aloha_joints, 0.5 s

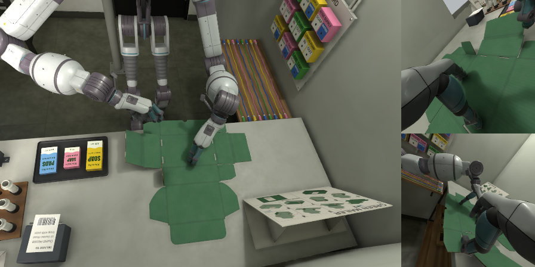R joints 50 51 -52 123 67 -39 -14, 549 -27 84, 15 34 -93, 37 85 37, 37, tips 22 18 143, 22 98 144, 9 54 93. L joints 35 18 -8 108 36 -86 -20, 672 175 22, 1 0 -100, -79 62 -1, 119, tips 22 14 152, 30 -129 154, 6 -130 154. Torso joints 509. Base. Camera 1132 -73 1005, -46 23 -86, 19 97 16
[0.603, 0.307, -0.135, 1.892, 0.631, -1.492, -0.354, 1.00, 0.022, 0.014, 0.152, 0.030, -0.129, 0.154, 0.006, -0.130, 0.154, 0.876, 0.895, -0.913, 2.148, 1.177, -0.676, -0.238, 0.31, 0.022, 0.018, 0.143, 0.022, 0.098, 0.144, 0.009, 0.054, 0.093, 0.509, 0.000, 0.000, 0.000]

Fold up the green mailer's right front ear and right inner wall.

[0.590, 0.306, -0.139, 1.869, 0.629, -1.458, -0.372, 1.00, 0.022, 0.013, 0.152, 0.030, -0.129, 0.154, 0.006, -0.130, 0.155, 0.828, 0.914, -0.936, 2.106, 1.210, -0.611, -0.329, 0.32, 0.022, 0.018, 0.142, 0.022, 0.098, 0.144, 0.009, 0.054, 0.093, 0.509, 0.000, 0.000, 0.000]
